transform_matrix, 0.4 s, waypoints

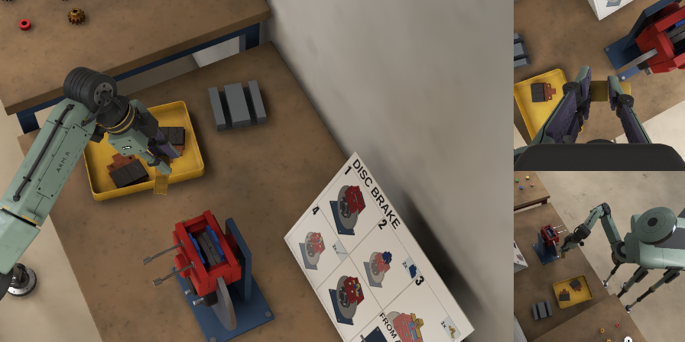R 652 -7 314, 44 1 -90, 0 -100 -1, 21. Base. Camera 857 -844 1722, -2 51 -86, 100 6 2
matrix: 0.896 0.002 0.443 0.652 -0.001 -1.000 0.006 -0.007 0.443 -0.006 -0.896 0.314; gripper: 0.021
base: 0.000 0.000 0.000

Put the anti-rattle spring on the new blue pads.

matrix: 0.867 0.234 0.440 0.685 0.203 -0.972 0.116 -0.058 0.455 -0.011 -0.890 0.354; gripper: 0.010
